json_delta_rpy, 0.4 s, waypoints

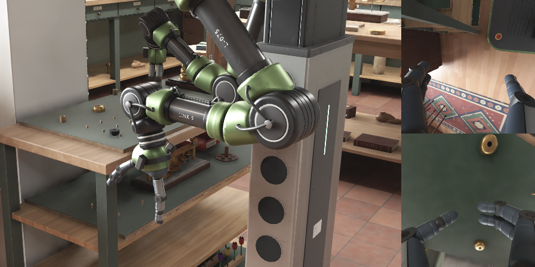R 525 -318 90, 0 -1 -100, -49 87 -1, 31, tips 0 -25 130, 12 23 131, -12 24 131. L 175 216 -8, 39 -2 -92, -92 5 -39, 126, tips 0 75 145, 12 -74 147, -12 -74 147. Base. Camera -634 1198 565, 52 -80 -31, -83 -55 3

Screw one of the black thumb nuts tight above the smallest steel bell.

{"right": {"position": {"x": -32.9, "y": 162.4, "z": -31.0}, "rotation": {"roll": 0.4, "pitch": 0.3, "yaw": 0.0}, "thumb": {"thumb_x": 0.0, "thumb_y": -0.2, "thumb_z": 0.1}, "index": {"index_x": 0.0, "index_y": 0.3, "index_z": 0.1}, "middle": {"middle_x": 0.0, "middle_y": 0.3, "middle_z": 0.1}}, "left": {"position": {"x": 0.0, "y": -0.1, "z": 0.0}}}
